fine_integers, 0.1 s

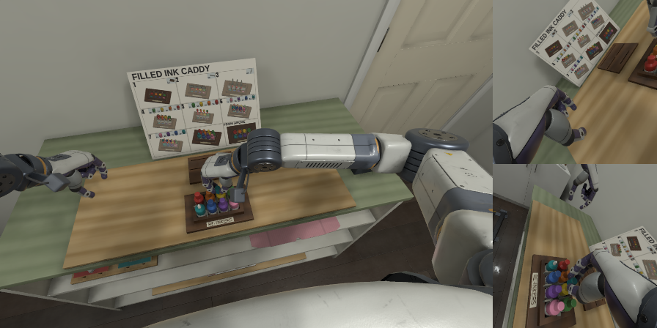R 446 -8 921, 3 5 -100, 53 85 6, 6, tips 15 35 124, 24 56 125, 6 58 125, -10 41 57, -22 41 51. L 501 292 964, 0 0 -100, -91 42 0, 25, tips 15 -19 125, 15 -74 125, 6 -43 74, -10 -40 66, -22 -39 59. Base. Camera 123 -16 1448, 59 -13 -80, -22 -98 0
44606,-756,92148,8584,30056,917,643,1461,3534,12387,2353,5601,12513,627,5752,12549,-968,4131,5676,-2176,4120,5147,50086,29248,96440,-16941,26446,-12,2489,1515,-1895,12473,1480,-7430,12530,641,-4338,7409,-976,-4033,6565,-2155,-3928,5930,0,0,0

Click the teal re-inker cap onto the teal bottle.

43097,3721,91835,8296,30139,908,0,1651,5002,11900,2250,4794,12212,589,5004,12229,-1021,4179,5637,-2136,4094,5171,50082,29262,96426,-16943,26448,-29,2464,1525,-1883,12474,1468,-7405,12530,638,-4335,7416,-948,-4019,6519,-2155,-3951,5929,1,-3,0
